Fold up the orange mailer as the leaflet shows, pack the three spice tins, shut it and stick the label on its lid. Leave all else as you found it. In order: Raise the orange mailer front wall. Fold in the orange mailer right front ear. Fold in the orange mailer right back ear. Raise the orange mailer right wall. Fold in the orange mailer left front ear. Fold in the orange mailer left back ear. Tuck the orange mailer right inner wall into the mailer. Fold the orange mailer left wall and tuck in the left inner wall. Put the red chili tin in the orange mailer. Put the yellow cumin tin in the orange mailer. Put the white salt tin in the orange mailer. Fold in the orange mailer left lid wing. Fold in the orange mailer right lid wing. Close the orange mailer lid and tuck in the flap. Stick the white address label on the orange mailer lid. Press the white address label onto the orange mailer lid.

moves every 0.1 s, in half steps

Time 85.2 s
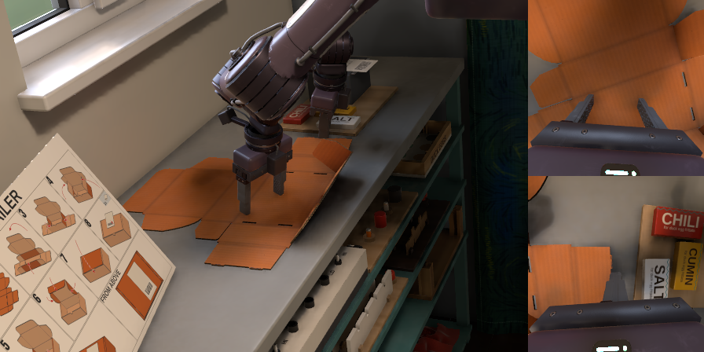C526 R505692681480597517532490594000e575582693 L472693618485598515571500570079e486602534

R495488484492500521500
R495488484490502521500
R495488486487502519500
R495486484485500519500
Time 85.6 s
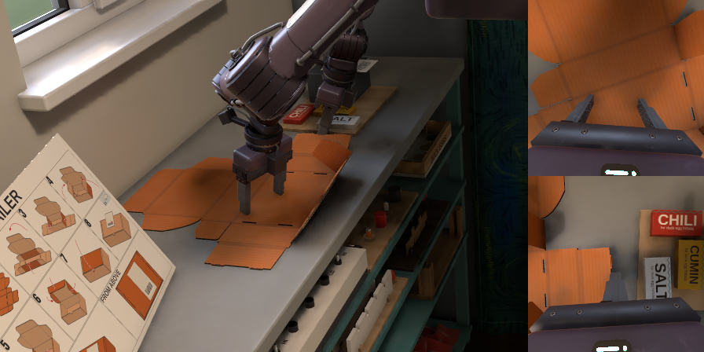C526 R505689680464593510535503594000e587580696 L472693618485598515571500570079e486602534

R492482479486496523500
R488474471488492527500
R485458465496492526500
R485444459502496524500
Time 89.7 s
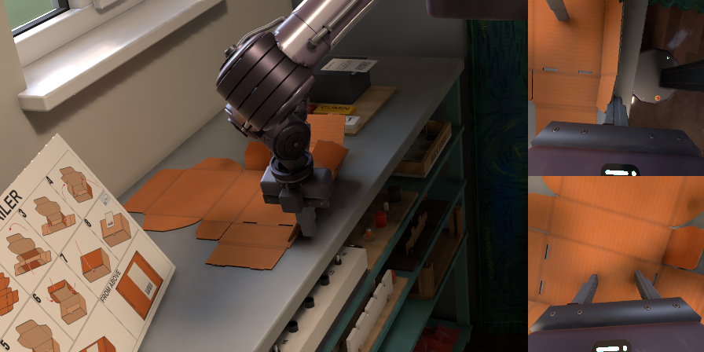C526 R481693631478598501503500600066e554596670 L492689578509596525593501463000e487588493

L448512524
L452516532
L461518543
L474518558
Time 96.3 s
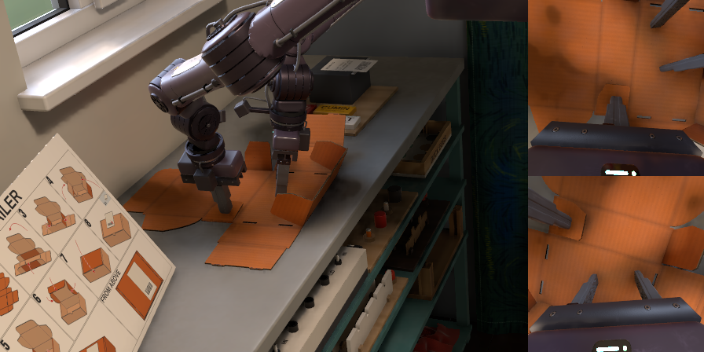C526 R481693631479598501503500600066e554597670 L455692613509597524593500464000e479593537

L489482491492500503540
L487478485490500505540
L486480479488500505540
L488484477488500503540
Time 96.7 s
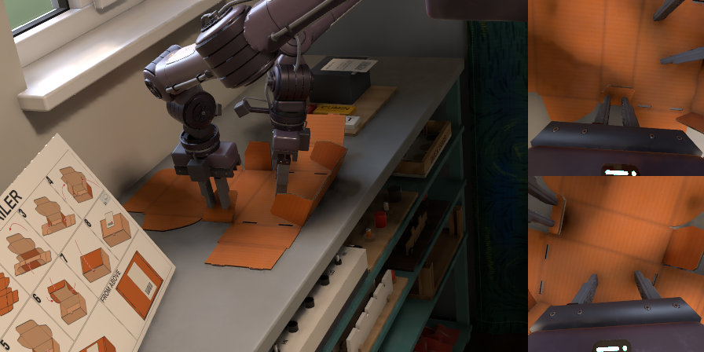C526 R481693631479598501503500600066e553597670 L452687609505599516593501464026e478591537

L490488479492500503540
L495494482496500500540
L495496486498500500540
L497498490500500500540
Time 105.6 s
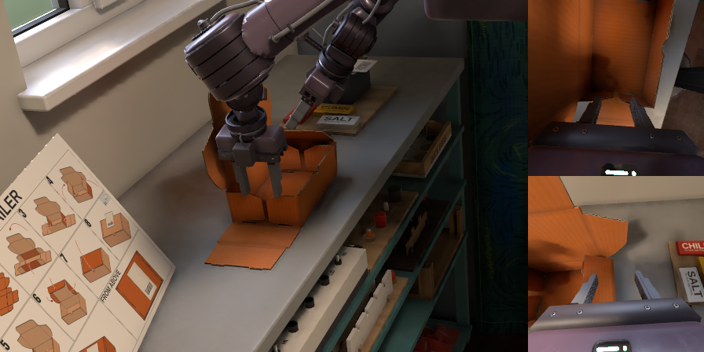C526 R492669651442578523537500593066e588590692 L474679599504599514593501464051e477588519

R487536465
R486530475
R487522487
R490520497
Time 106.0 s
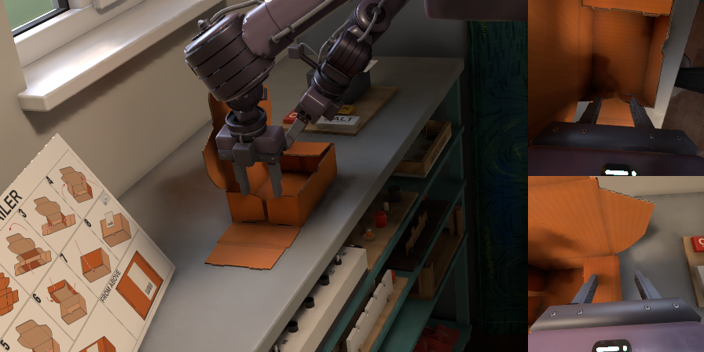C526 R489675647442579523537500593066e583594688 L474679599504599514593502464051e477588519

R494524500
R496526502
R496528504
R498530504
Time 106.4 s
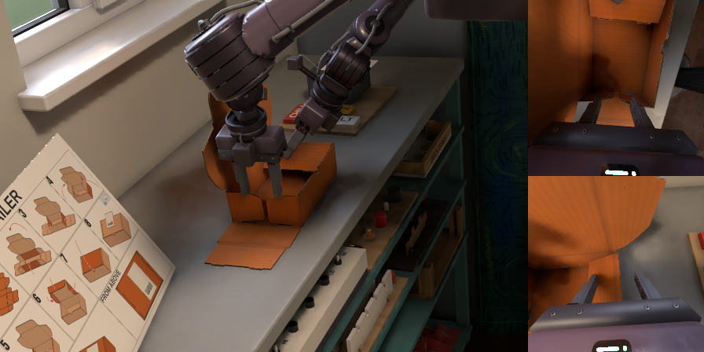C526 R488681648442579522537500593066e581596687 L474679599504599514593501464051e477588519

R500530502
R504532500e487504491
R504530500 L504512496498500498500
R502524500
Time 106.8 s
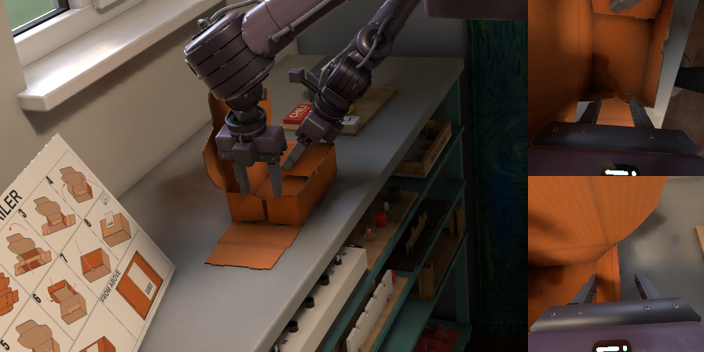C526 R488687648442579522537501593066e579597685 L474679599504599514593501464051e477588519

R502518500
R502510500
hold
hold
R500502500500500500460
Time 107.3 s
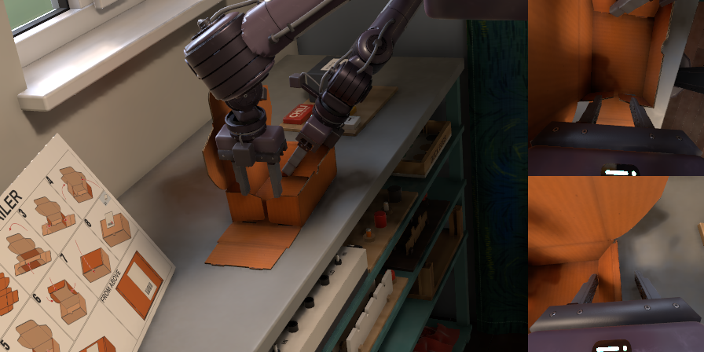C526 R488689648442579523537500593066e578598684 L474679599504599514593501464051e477588519

R500502500500500500460
R502502502502500500460
hold
R500498500500500500460
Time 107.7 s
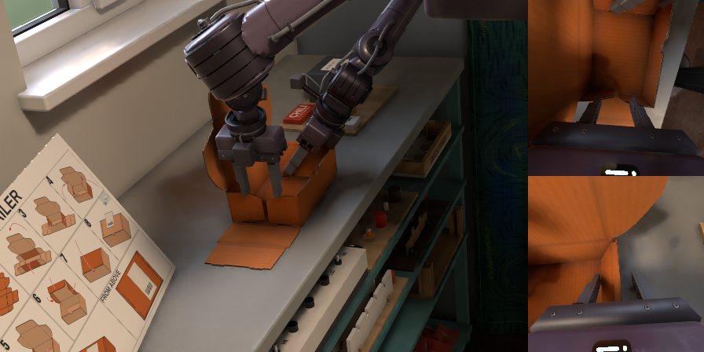C526 R488690648442578523537500593048e578598684 L474679599504599514593501464051e477588519

R500496500500500500460
R502496504500502500473 L502514494
hold
R500500500
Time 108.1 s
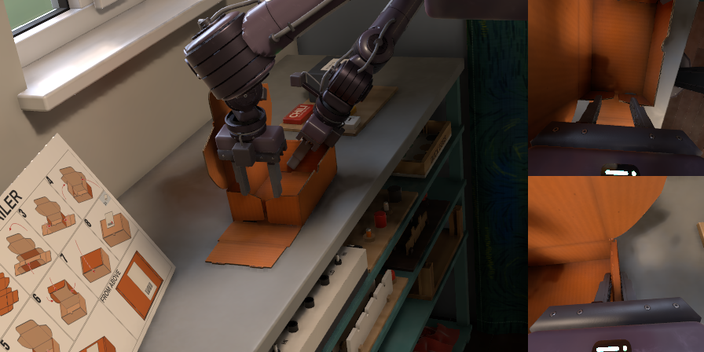C526 R488689648442579522538501593009e579597684 L474679599504599513593501464051e477588519

hold
hold
R498496494500500500497
R498502494
R498506494
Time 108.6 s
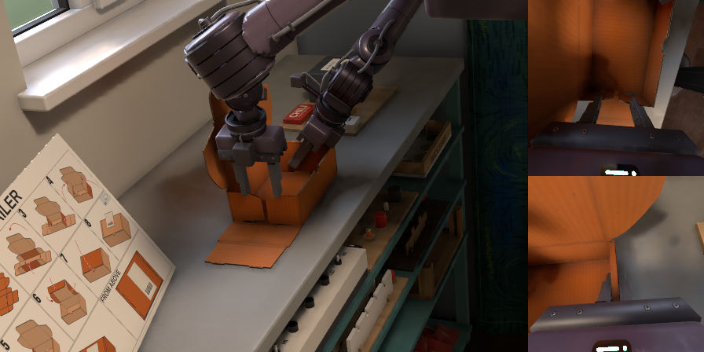C526 R488689649443579523537500593009e579598684 L474679599504599513593501464051e477588519

R498512494
R498520494
R498526494
R498532494500498500504
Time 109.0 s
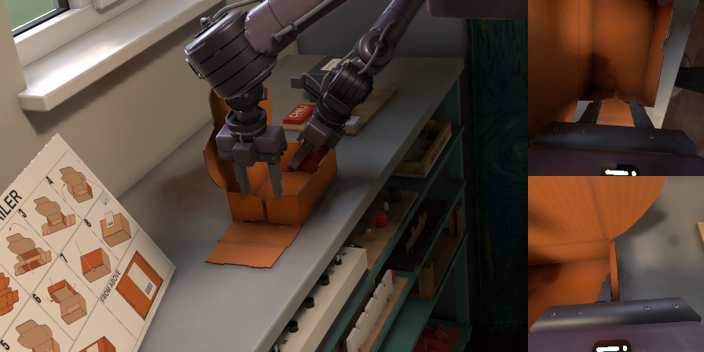C526 R488690649442578524537500593009e578598684 L474679599504599514593501464051e477588519

R498534494
R498536494
R498536494
R498536494498500500500
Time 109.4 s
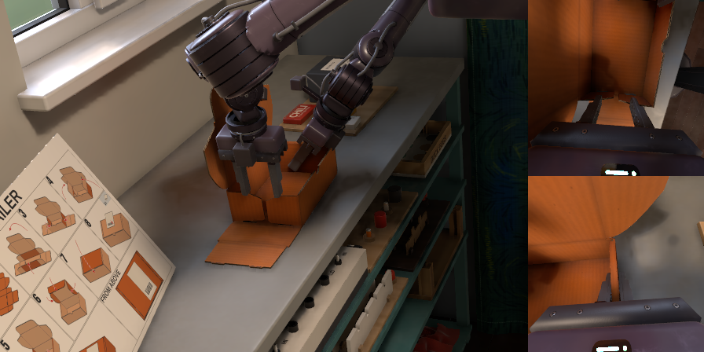C526 R488691649443579523537499593009e578599683 L474679599504599514593501464050e477588519

R498530494
R498526494
R498524494
R498520494
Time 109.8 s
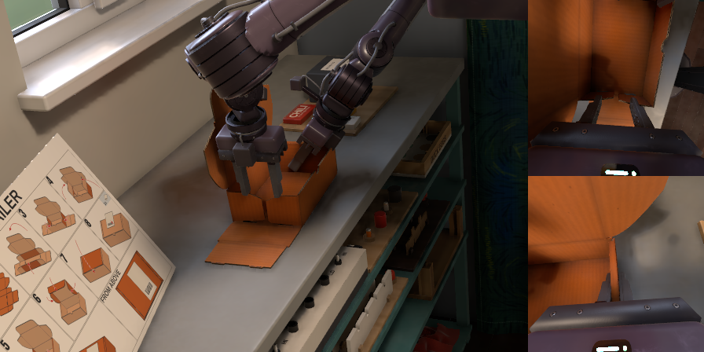C526 R488691649443579523537500593009e578599683 L474679599504599513593501464050e477588519

hold
hold
L502500494500500498516
L501484492498498498500
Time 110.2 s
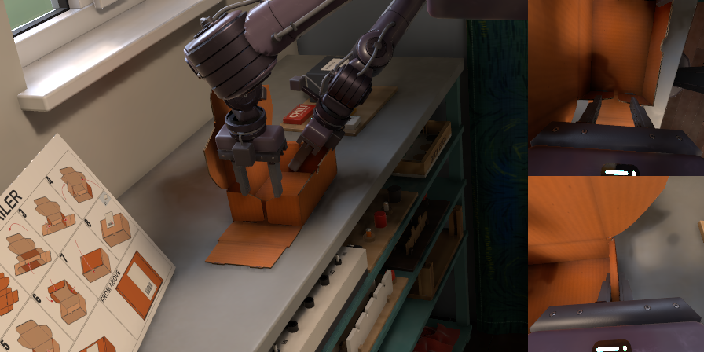C526 R488691648443579523537500593009e578599683 L474678598505599513593500464051e477588519

L495470482498486500500
L485464467498470500500
L482476453496452500500
L478490444492438501500
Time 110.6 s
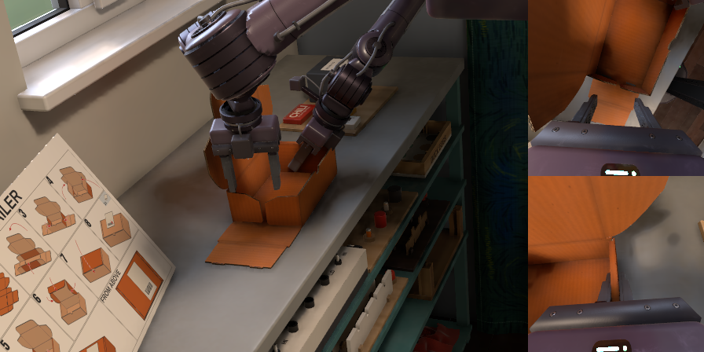C526 R488691648443579523537500593009e578599683 L471672590501599511600500492066e477585512

L467500434490434499500
L456508429490432499500
L452512423490430501500
L452514421490432501500
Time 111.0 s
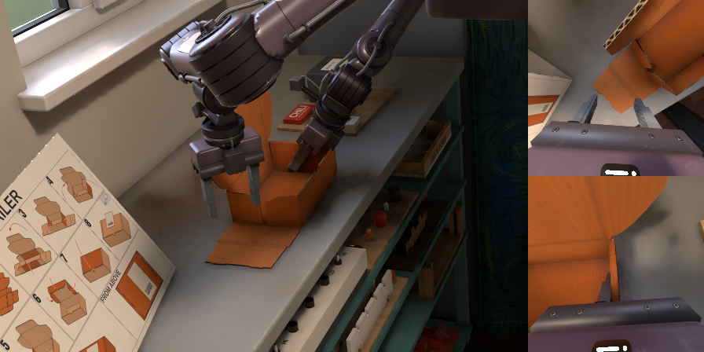C526 R488691648444579523537500593009e578599683 L462673574497600503590502544066e479585504

L454518419488432499500e504490478
L458524423488434501500
L471536432488442505500
L488548445490452505500
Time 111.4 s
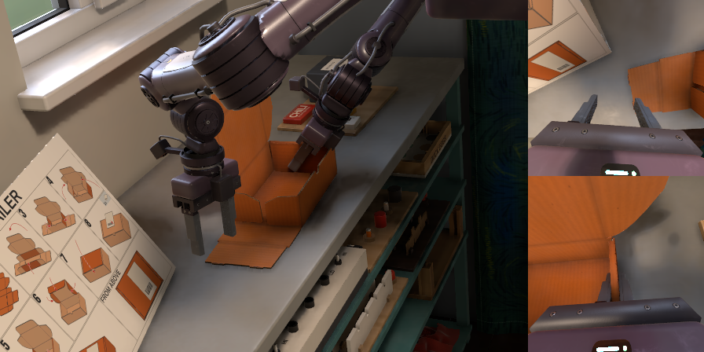C526 R488691648444579523537500593009e579599683 L454680558497600492559508580066e481584500

L495544460492466505500
L498532474494478504500
L499520486
L500508496500496502500
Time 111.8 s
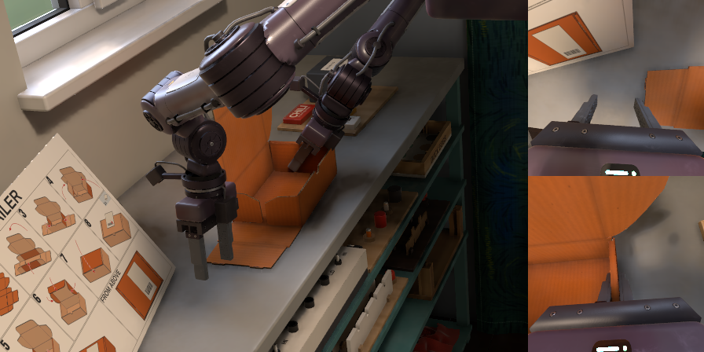C526 R488691648444579523537500593009e578599683 L454687553495599488547512588066e482587499

hold
L500500500
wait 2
L502516506
L505532512
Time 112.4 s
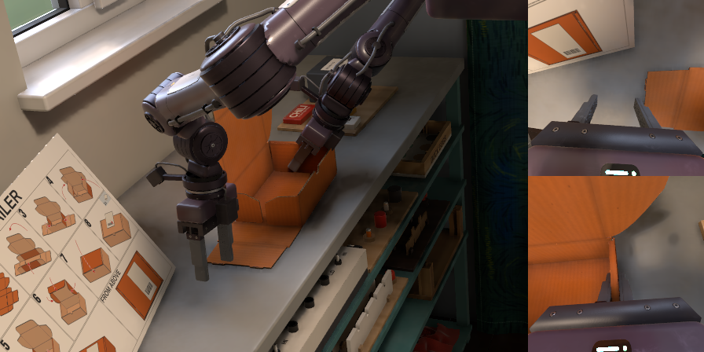C526 R488691648444579523537500593009e578599683 L454688553495599489546512588066e482587500

L505532512
L502524506
L505514508
L505506512
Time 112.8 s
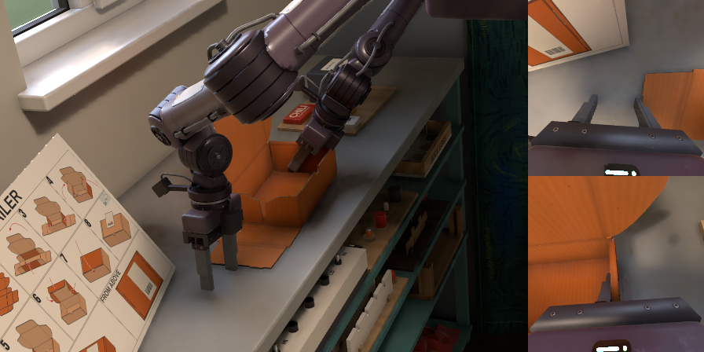C526 R488691648444579523537500593009e578599683 L454693555495599488546513588065e483590502

L507504517
L510504521
L507500517505500514500
L507492515512502525500
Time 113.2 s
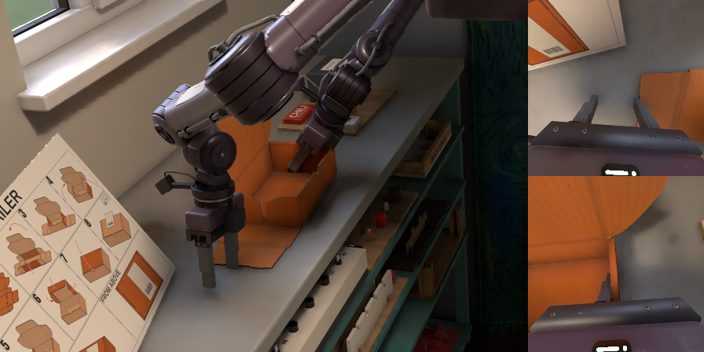C526 R488691648444579523537500593009e578599683 L455693556490599489545514588064e483590501

L507490515516500523500
L509490515519498517500
L509492515519500513500
L509492515519500513500
